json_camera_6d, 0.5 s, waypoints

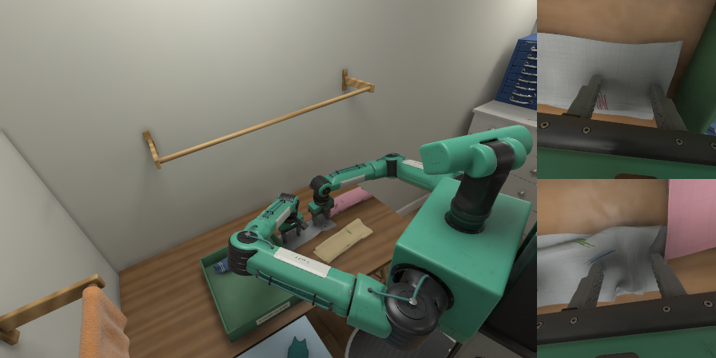R 246 193 1246, 12 79 60, 88 -37 31, 60. L 103 258 1190, 13 79 60, -88 37 -30, 61. Base. Camera 1730, -13 -79 -60
{"right": {"position": [0.246, 0.193, 1.246], "rotation": [-0.462, -0.489, 0.739, 0.878, -0.369, 0.305], "gripper": 0.060}, "left": {"position": [0.103, 0.258, 1.190], "rotation": [0.460, 0.492, -0.740, -0.879, 0.370, -0.300], "gripper": 0.061}, "base": [0.000, 0.000, 0.000]}

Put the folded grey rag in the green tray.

{"right": {"position": [0.247, 0.200, 1.250], "rotation": [-0.463, -0.491, 0.738, 0.878, -0.369, 0.306], "gripper": 0.060}, "left": {"position": [0.104, 0.265, 1.195], "rotation": [0.452, 0.494, -0.743, -0.882, 0.373, -0.289], "gripper": 0.061}, "base": [0.000, 0.000, 0.000]}
